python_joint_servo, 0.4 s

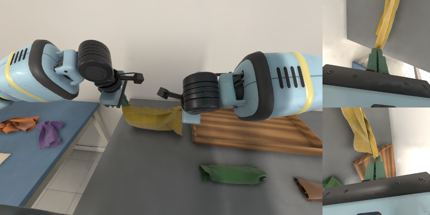R joints 129 22 -101 115 63 -81 7, 513 -42 211, 64 1 -77, 77 1 64, 2. L joints 114 46 -80 115 75 -92 -22, 516 195 217, 41 0 -91, -91 0 -41, 2. Torso joints 452. Base. Head 7 41. Camera 170 10 515, 74 9 -66, 12 -99 0
right.servo_j([2.252, 0.379, -1.765, 2.011, 1.105, -1.420, 0.122])
right.gripper.move(0.002)
left.servo_j([1.997, 0.797, -1.397, 2.007, 1.307, -1.597, -0.386])
left.gripper.move(0.002)
torso.move(0.452)
base.move(0.000, 0.000, 0.000)
head.move(0.121, 0.722)

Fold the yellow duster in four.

right.servo_j([2.215, 0.368, -1.782, 2.155, 1.148, -1.466, 0.268])
right.gripper.move(0.003)
left.servo_j([1.937, 0.853, -1.404, 2.167, 1.368, -1.624, -0.277])
left.gripper.move(0.003)
